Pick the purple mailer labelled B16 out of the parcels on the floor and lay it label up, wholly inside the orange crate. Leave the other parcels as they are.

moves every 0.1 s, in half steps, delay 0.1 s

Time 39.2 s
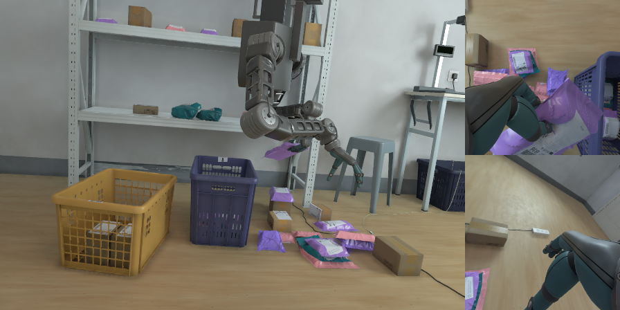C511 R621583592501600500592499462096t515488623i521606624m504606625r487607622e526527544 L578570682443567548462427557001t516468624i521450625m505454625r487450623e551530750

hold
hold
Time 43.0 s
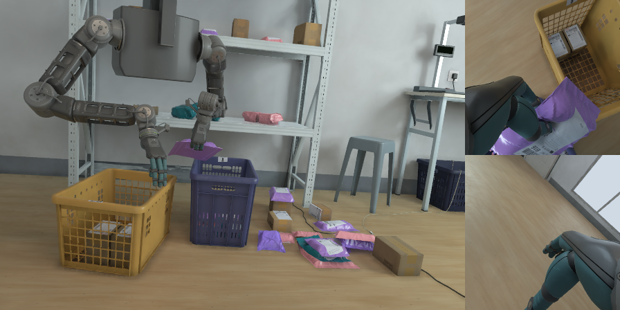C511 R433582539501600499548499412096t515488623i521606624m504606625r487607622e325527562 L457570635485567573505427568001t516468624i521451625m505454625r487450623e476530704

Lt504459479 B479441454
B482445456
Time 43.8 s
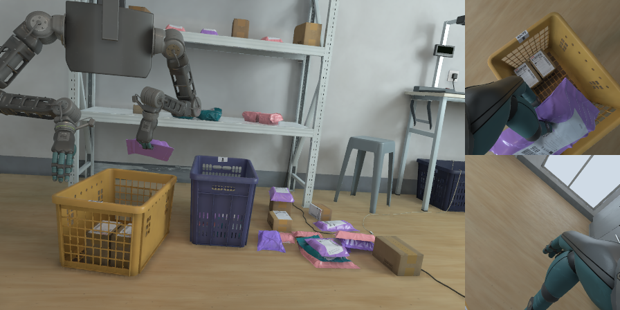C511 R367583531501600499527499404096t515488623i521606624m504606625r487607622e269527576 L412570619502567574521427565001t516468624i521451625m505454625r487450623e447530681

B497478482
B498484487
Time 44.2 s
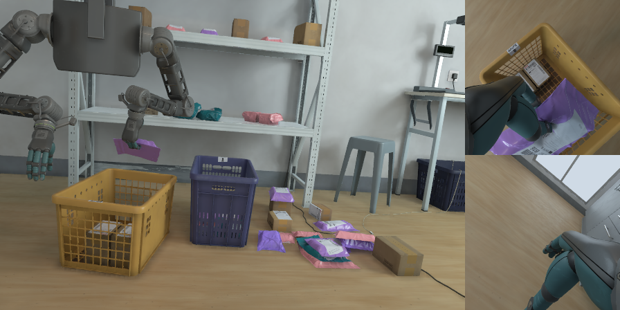C511 R353583530501600499522499403096t515488623i521606624m504606625r487607622e259527579 L402570616506567574524427564001t516468624i521451625m505454625r487450623e442530677

hold
hold
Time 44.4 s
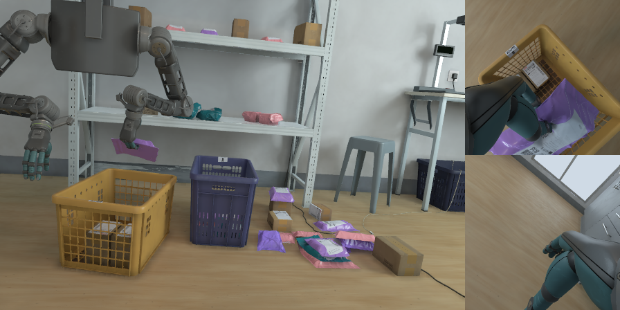C511 R352583530501600499522499402096t515488623i521606624m504606625r487607622e259527579 L402570616506567574524427564001t516468624i521451625m505454625r487450623e442530677

hold
hold
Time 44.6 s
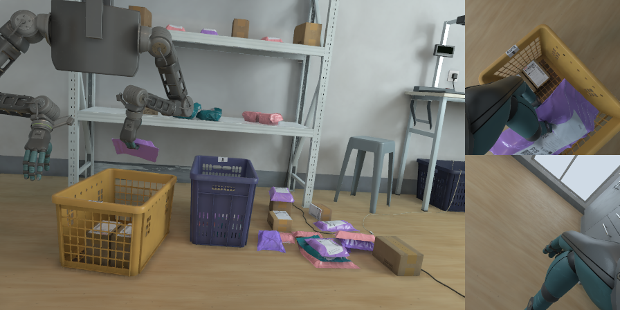C511 R353583530501600499522499402096t515488623i521606624m504606625r487607622e259527579 L403570616506567574524427564001t516468624i521451625m505454625r487450623e442530677

hold
hold
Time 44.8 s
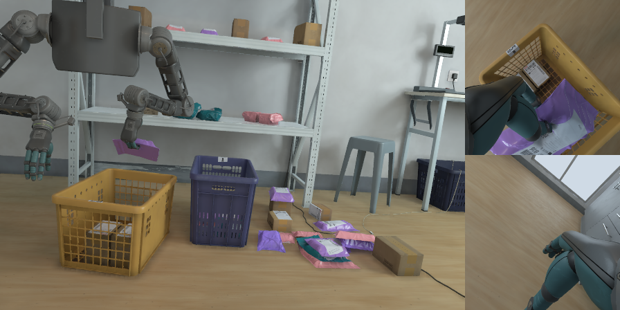C511 R353583530501600499522499402096t515488623i521606624m504606625r487607622e259527579 L402570616506567574524427564001t516468624i521451625m505454625r487450623e442530677

hold
hold
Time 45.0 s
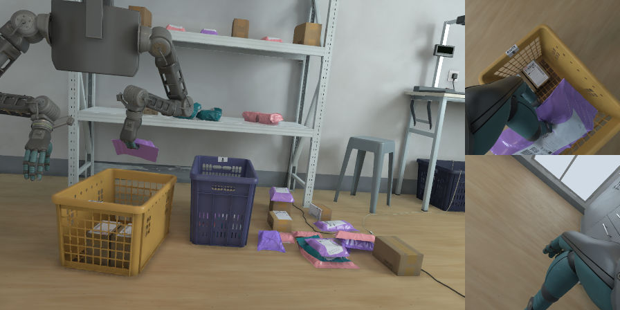C511 R353583530501600499522499402096t515488623i521606624m504606625r487607622e259527579 L402570616506567574524427564001t516468624i521451625m505454625r487450623e442530677

hold
hold
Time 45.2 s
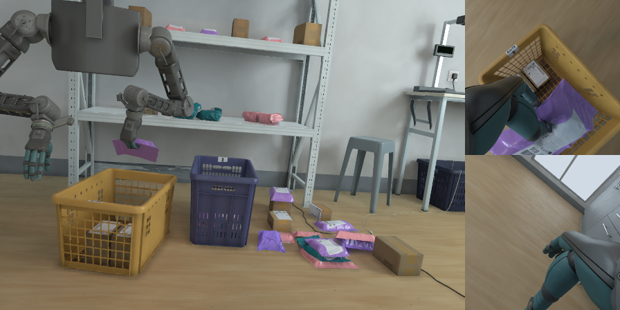C511 R353583530501600499522499402096t515488623i521606624m504606625r487607622e259527579 L402570616506567574524427564001t516468624i521451625m505454625r487450623e442530677

L494512516502500499500
L491526534504500499500
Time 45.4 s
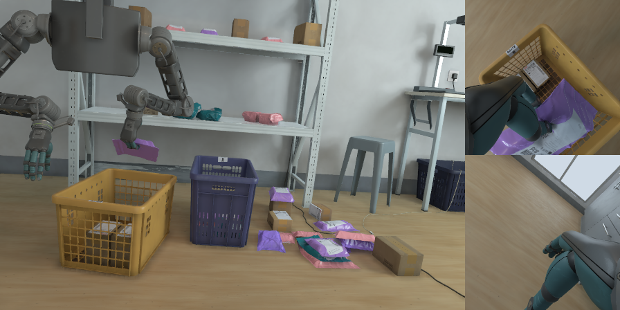C511 R353583530501600499522499402096t515488623i521606624m504606625r487607622e259527579 L402570616506567574524427564001t516468624i521451625m505454625r487450623e442529678

L488542551506500500500
L485552563506500500500
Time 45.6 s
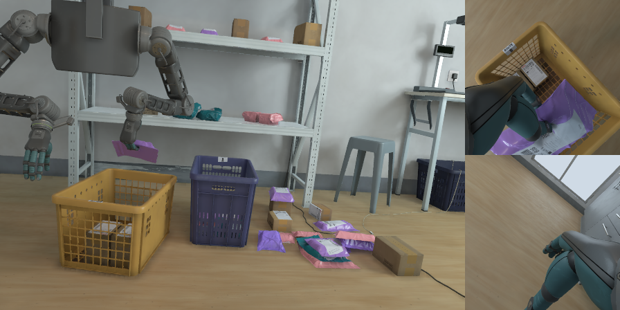C511 R353582530501600499522499402096t515488623i521606624m504606625r487607622e259527579 L401573620506566575524426563001t516468624i521451625m505454625r487450623e443526681

L483566570508500500500
L480580568508500500500
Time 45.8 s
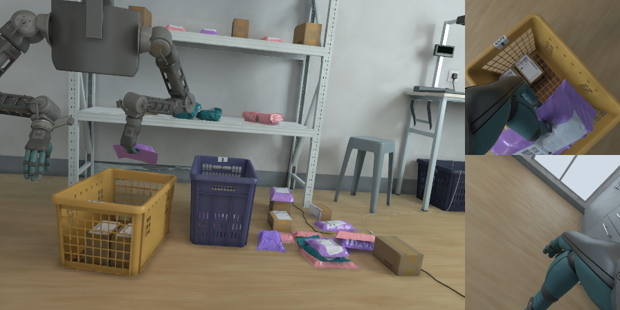C511 R353583530501600499522499402096t515488623i521606624m504606625r487607622e259527579 L399579627506564577524424561001t516468624i521451625m505454625r487450623e443523686

L483592557506500500500
L488600543506500500500
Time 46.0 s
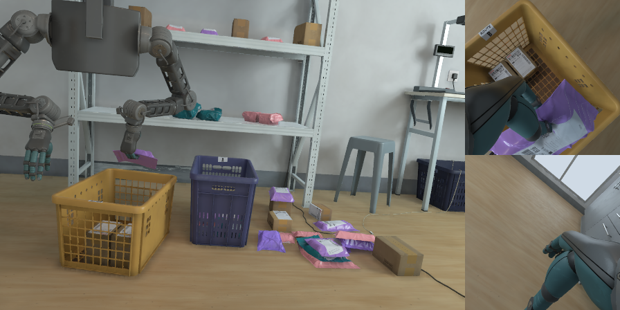C511 R353583530501600499522499402096t515488623i521606624m504606625r487607622e259527579 L397588635506561579524422558001t516468624i521451625m505454625r487450623e443521688

L495606524506500498500
L497610511504500499500
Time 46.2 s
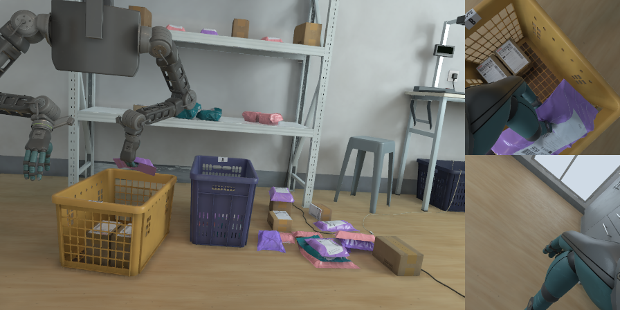C511 R353583530501600499522499402096t515488623i521606624m504606625r487607622e259527579 L397599639506559581524421556001t516468624i521451625m505454625r487450623e442523687

L499610502502500499500
L499610498
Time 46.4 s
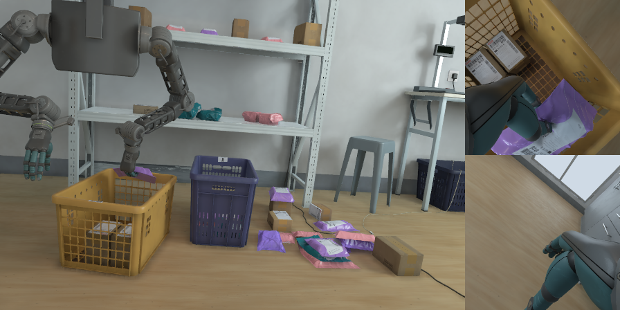C511 R353583530501600499522499402096t515488623i521606624m504606625r487607622e259527579 L396610640507558581524420555001t516468624i521451625m505454626r487450623e440526683

L499612498500500500500
L499612498
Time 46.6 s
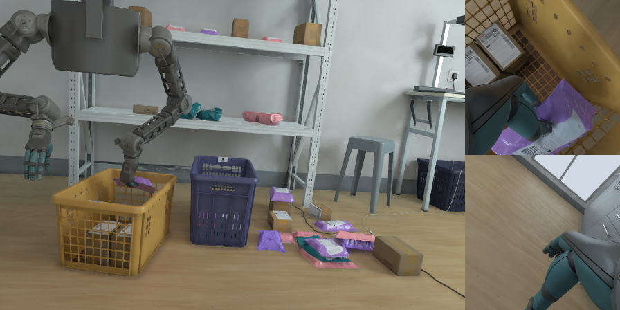C511 R353583530501600499522499402096t515488623i521606624m504606625r487607622e259527579 L396622640507557582523419554001t516468624i521451625m505454626r487450623e437530679

L499610498
L499610498
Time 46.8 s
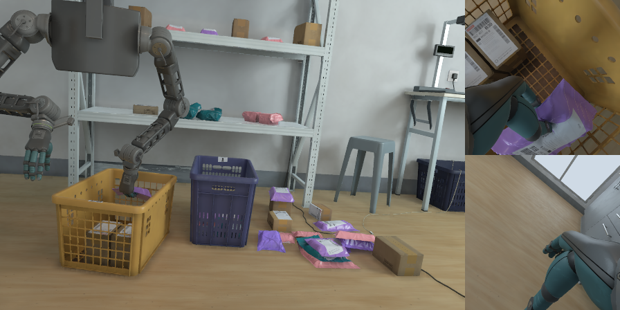C511 R353583530501600499522499402096t515488623i521606624m504606625r487607622e259528579 L396634640507557582524419554001t516468624i521451625m505454626r487450623e434533674

L499610498
L499610498
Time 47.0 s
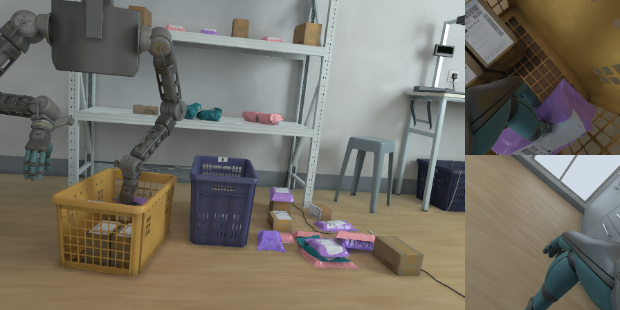C511 R353583530501600499522499402096t515488623i521606624m504606625r487607622e259528579 L396646639507557582524419554001t516468624i521451625m505453626r487450623e431537667

L501604496
L500594494
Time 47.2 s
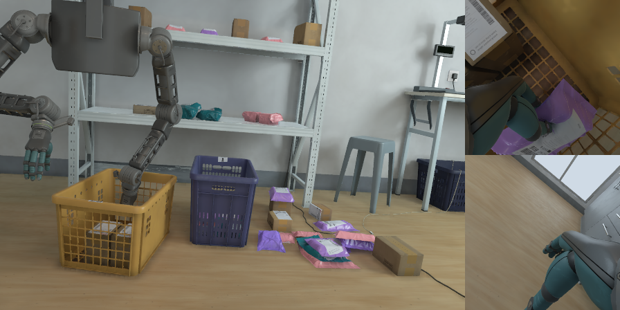C511 R353583530501600499522499402096t515488623i521606624m504606625r487607622e259528579 L396657639507557582524419554001t516468624i521451625m505453626r487450623e427541659

L500578492
L500560494
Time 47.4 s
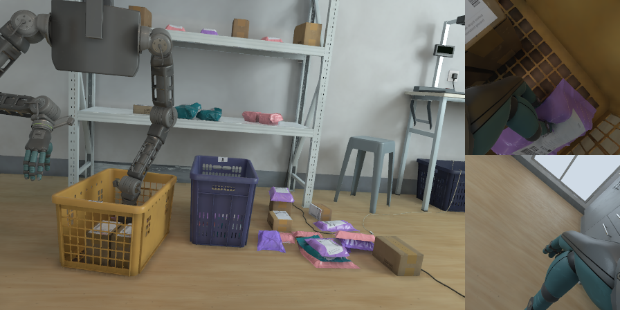C511 R353583530501600499522499402096t515488623i521606624m504606625r487607622e259528579 L396667638507557582524419554001t516468624i521451625m505453626r487450623e423543650

L501540496
L501524498
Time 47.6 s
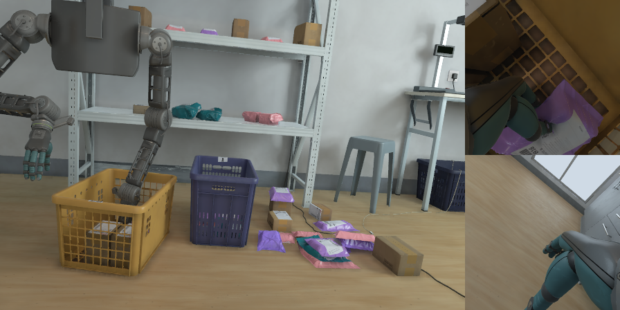C511 R353582530501600499522499402096t515488623i521606624m504606625r487607622e259527579 L396672637507557582523419554001t516468624i521451625m505453626r487450623e420544643

hold
hold
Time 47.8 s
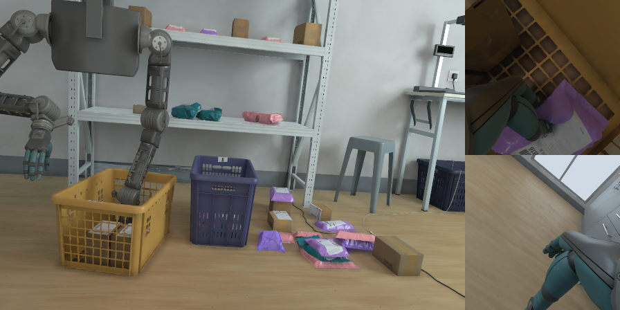C511 R353583530501600499522499402096t515488623i521606624m504606625r487607622e259527579 L396674637507557582523419555001t516468624i521451625m505453626r487450623e419544640

L501500504
hold
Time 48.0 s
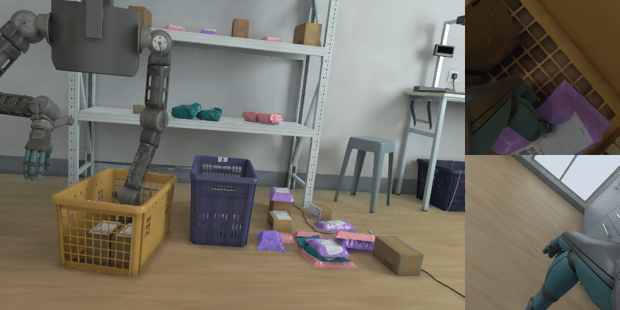C511 R353583530501600499522499402096t515488623i521606624m504606625r487607622e259527579 L396674637507557582523420555001t516468624i521451625m505453626r487450623e419544640

hold
L498496499t504460480
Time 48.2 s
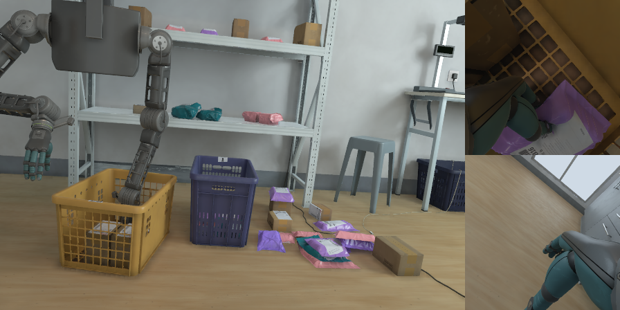C511 R353583530501600499522499402096t515488623i521606624m504606625r487607622e259527579 L396674637507557582523420555001t516468624i521451625m505453626r487450623e419544640

L498492499498500501500t503465485i497520490m500508494r500501499
L500488500493498498500t500487496i499500498m499490500r499489500
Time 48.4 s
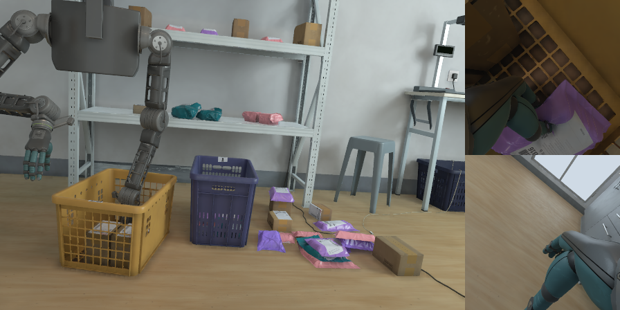C511 R353583530501600499522499402096t515488623i521606624m504606625r487607622e259527579 L396674637507558582523420555001t516468624i521451625m505453626r487450623e419544642

L502486501484496494500t499494499i500494500m500489500r500493499
L501486502476494495500t499509500i499481499m501481500r500484499
